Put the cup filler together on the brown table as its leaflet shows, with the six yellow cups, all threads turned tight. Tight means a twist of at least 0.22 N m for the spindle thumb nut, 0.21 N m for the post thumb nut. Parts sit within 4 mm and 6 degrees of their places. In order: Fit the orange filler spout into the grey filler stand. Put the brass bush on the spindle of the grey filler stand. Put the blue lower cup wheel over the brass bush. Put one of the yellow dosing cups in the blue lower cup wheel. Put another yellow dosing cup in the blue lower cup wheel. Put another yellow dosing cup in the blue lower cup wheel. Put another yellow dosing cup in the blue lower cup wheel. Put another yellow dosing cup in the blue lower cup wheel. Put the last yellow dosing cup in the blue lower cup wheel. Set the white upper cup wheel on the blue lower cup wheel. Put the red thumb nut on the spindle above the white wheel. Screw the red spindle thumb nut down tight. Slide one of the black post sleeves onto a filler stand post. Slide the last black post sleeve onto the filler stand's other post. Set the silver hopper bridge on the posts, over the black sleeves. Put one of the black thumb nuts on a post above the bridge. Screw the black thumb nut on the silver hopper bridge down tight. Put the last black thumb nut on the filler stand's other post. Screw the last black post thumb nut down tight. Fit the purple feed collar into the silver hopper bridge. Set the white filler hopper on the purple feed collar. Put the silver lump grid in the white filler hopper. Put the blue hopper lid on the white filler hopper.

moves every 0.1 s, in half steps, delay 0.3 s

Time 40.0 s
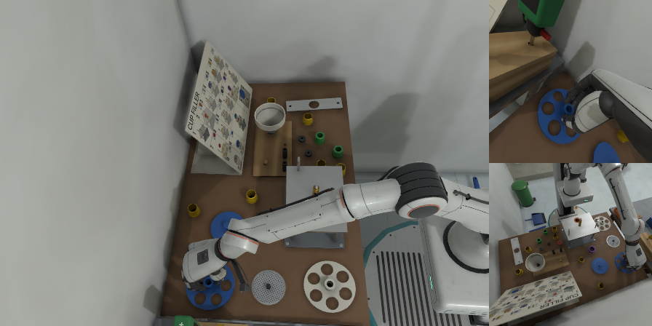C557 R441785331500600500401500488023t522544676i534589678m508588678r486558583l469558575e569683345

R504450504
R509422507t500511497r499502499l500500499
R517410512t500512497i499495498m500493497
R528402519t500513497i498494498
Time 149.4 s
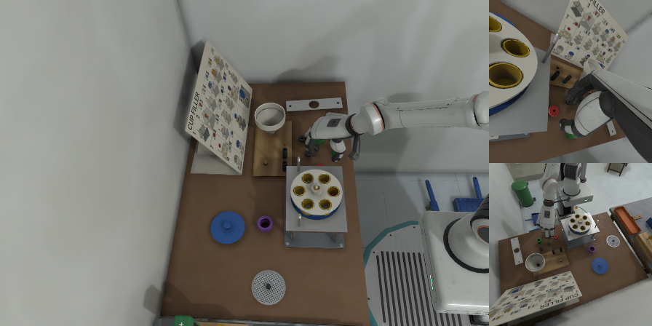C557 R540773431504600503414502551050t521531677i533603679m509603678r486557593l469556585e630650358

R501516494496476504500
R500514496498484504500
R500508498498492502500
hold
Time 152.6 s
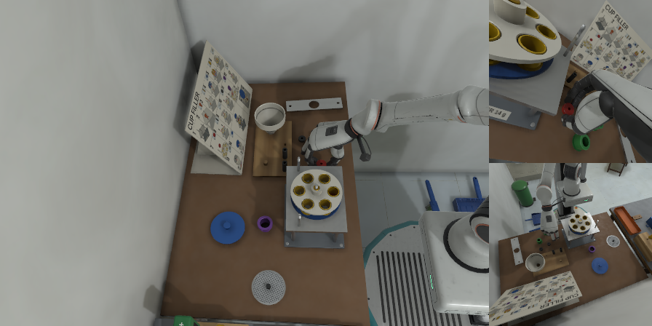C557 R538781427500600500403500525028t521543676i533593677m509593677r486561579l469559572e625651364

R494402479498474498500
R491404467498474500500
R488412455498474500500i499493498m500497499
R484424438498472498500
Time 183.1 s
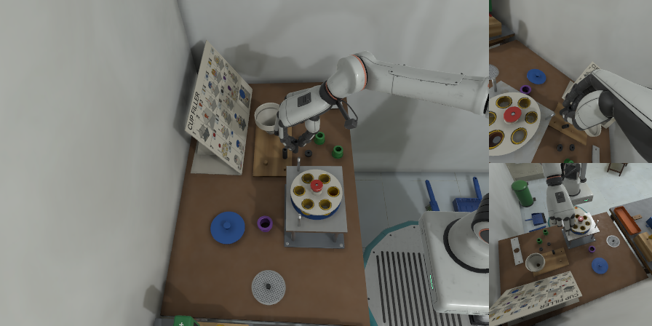C557 R514727412499600501400499508006t521553676i534581678m508580677r486561579l469560572e631649355

hold
hold
R502502498t501510497i498494498m500496498
R504506498
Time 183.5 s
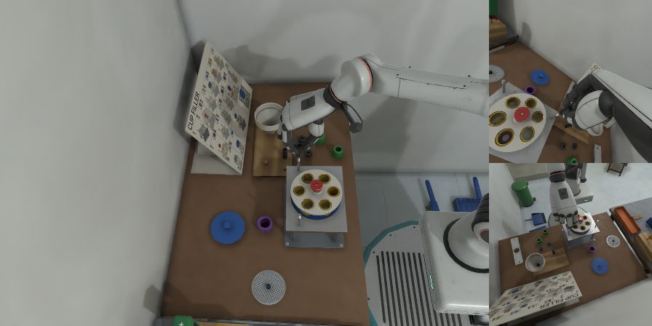C557 R516727409500600501400500508006t521553676i534581678m508580677r486561579l469560572e633649353

R504508498498500502500
R504508498
R504508500
R500508500
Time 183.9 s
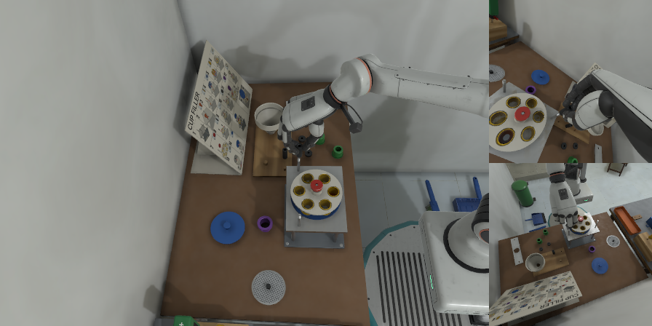C557 R516728409500600500400500508006t521553676i534581678m509580677r486561579l469560572e633649353

R498506502
R500504502
R502504500
R502506498
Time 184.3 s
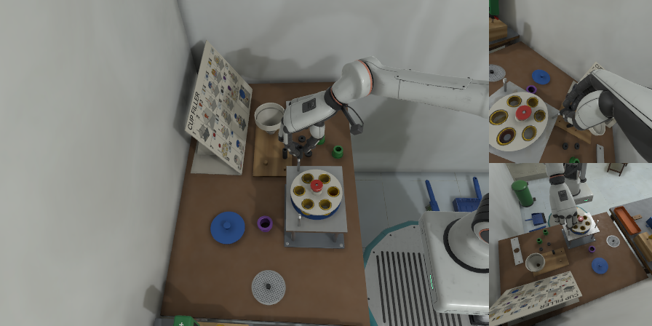C557 R517730409499600499400499508006t520553676i534581678m509581677r486561579l469560572e633649353

R502508498
R502510500
R502510500
R502508500
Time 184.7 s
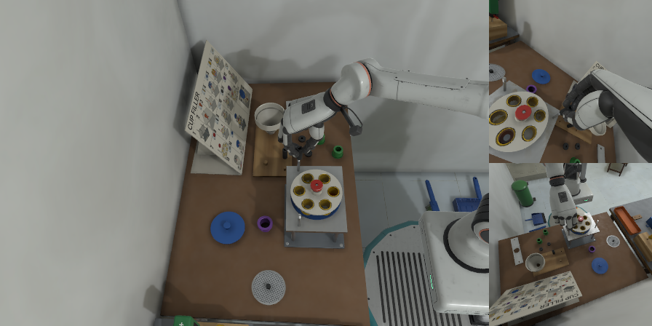C557 R516731409499600499400499508006t520553676i534581678m509581677r486561579l469560572e633649353

R500510500
R500510500
R502510498
R502510498
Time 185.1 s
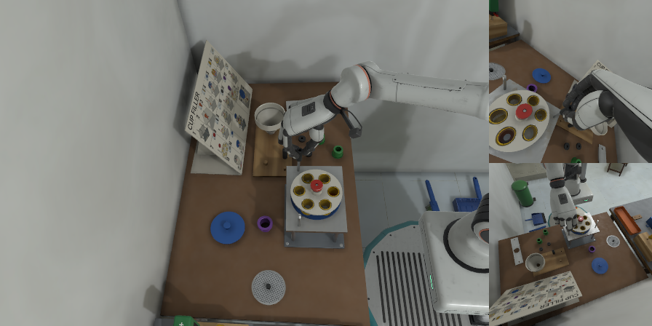C557 R516733409499600499400499508006t520553676i534581678m509581677r486561579l469560572e633649353

R502510500
R502512500
R502510500
R502510500
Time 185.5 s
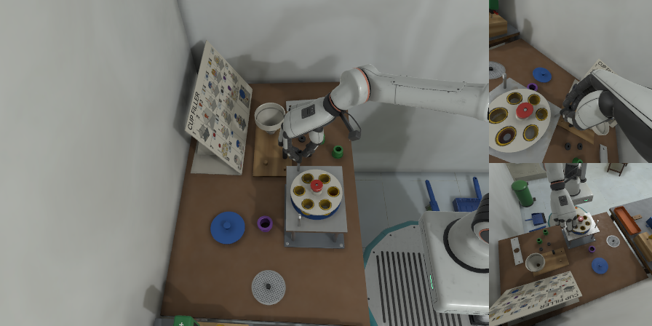C557 R516736409499600499400499508006t520553676i534581678m509581677r486561579l469560572e632649354

R502510500
R502510500
R502510500
R502510500
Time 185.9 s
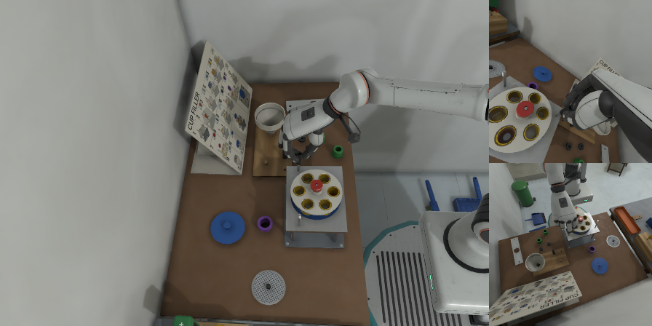C557 R516738409499600499400499508006t520553676i534581678m509581677r486561579l469560572e632649354

R502510500
R502510500
R502510500
R502510500
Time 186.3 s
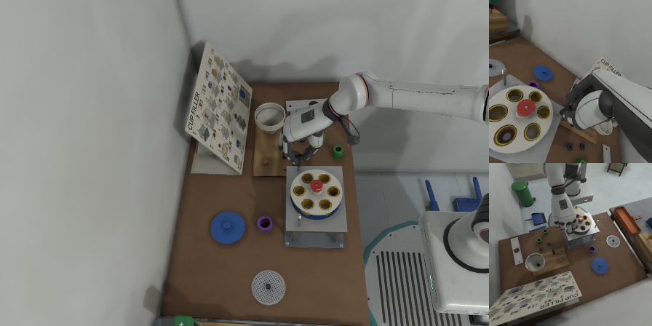C557 R516740409499600499400499508006t520553676i534581678m509581677r486561579l469560572e631649355

R502512500
R502512500
R502510498
R502510500
